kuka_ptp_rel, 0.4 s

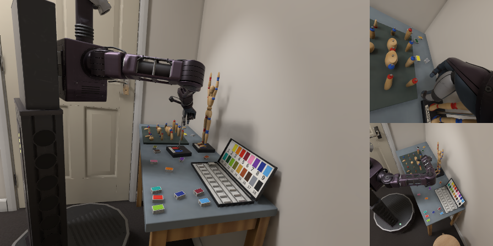R joints 93 56 -109 109 58 -46 48, 524 -180 126, 0 -1 -100, 94 33 0, 25, tips 12 13 104, 12 65 106, 5 36 62, -9 34 55, -18 33 50. Torso joints 588. Base. Camera -197 -820 345, 72 65 -22, 69 -72 12

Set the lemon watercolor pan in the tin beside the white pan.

PTP_REL {A1 -2.37, A2 -15.92, A3 1.51, A4 -21.32, A5 19.80, A6 7.21, A7 -26.61}
